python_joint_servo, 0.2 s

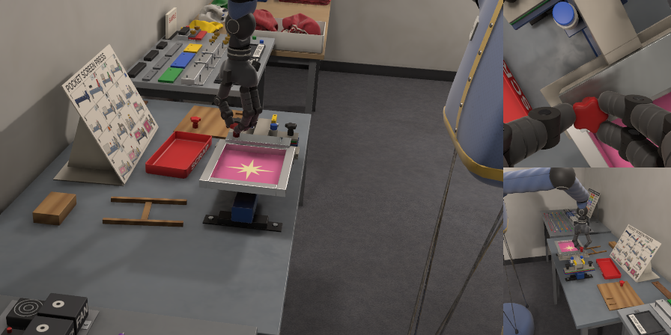R joints 107 48 -122 117 -68 1 11, 665 -295 163, 0 0 -100, -82 58 0, 19, tips 0 -22 176, 15 19 177, -15 20 177. Torso joints 783. Base. Camera 487 1346 801, 7 -90 -42, -99 -10 5
arm.servo_j([1.868, 0.836, -2.133, 2.036, -1.184, 0.024, 0.192])
arm.gripper.move(0.019)
arm.move_thumb(0.000, -0.022, 0.176)
arm.move_index(0.015, 0.019, 0.177)
arm.move_middle(-0.015, 0.020, 0.177)
torso.move(0.783)
base.move(0.000, 0.000, 0.000)

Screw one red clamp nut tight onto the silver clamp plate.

arm.servo_j([1.864, 0.840, -2.126, 2.037, -1.189, 0.024, 0.269])
arm.gripper.move(0.004)
arm.move_thumb(0.000, 0.005, 0.163)
arm.move_index(0.015, -0.001, 0.169)
arm.move_middle(-0.015, -0.001, 0.169)
